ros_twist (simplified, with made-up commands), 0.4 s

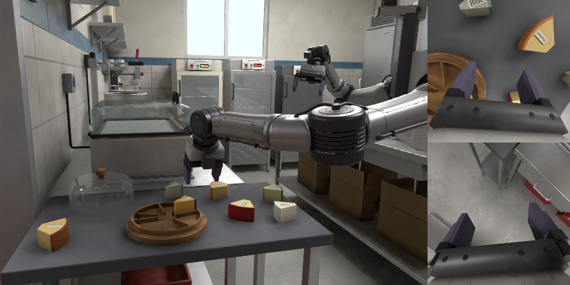R 375 -273 1206, 20 54 -82, 98 -17 12, 94. L 647 284 977, 21 -29 -93, -82 -58 0, 72. Base. Camera 376 1124 1249, 27 -94 -20, -96 -27 1

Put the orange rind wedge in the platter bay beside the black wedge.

right_twist: {linear: {x: 0.000, y: 0.000, z: 0.000}, angular: {x: 0.00, y: 0.00, z: 0.00}}
right_gripper: {position: 0.094}
left_twist: {linear: {x: -0.039, y: -0.220, z: -0.010}, angular: {x: -0.04, y: -0.02, z: -0.99}}
left_gripper: {position: 0.072}
cmd_vel: {linear: {x: 0.000, y: 0.000}, angular: {z: 0.000}}
